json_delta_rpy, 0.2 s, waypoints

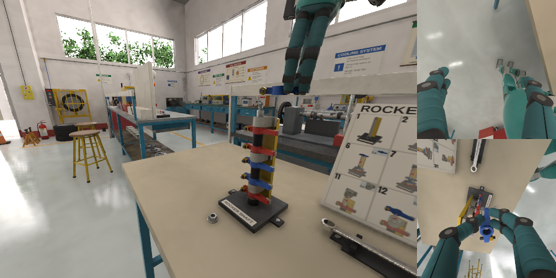R 498 -120 303, 4 10 -99, -87 49 2, 5, tips 0 -11 145, 12 10 146, -12 13 147. L 271 381 344, 0 1 -100, 16 -99 -1, 126, tips 0 75 145, 12 -74 147, -12 -74 147. Base. Head 5 15. Camera 201 8 282, 96 8 -26, 9 -100 0

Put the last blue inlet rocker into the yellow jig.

{"right": {"position": {"x": 31.2, "y": 12.7, "z": 10.0}, "rotation": {"roll": 0.5, "pitch": 0.1, "yaw": -9.5}, "grip": 0.00, "thumb": {"thumb_x": 0.0, "thumb_y": 28.5, "thumb_z": -16.8}, "index": {"index_x": 0.0, "index_y": -22.0, "index_z": -11.0}, "middle": {"middle_x": 0.0, "middle_y": -24.0, "middle_z": -12.0}}, "left": {"position": {"x": 0.1, "y": -0.2, "z": -0.2}}}
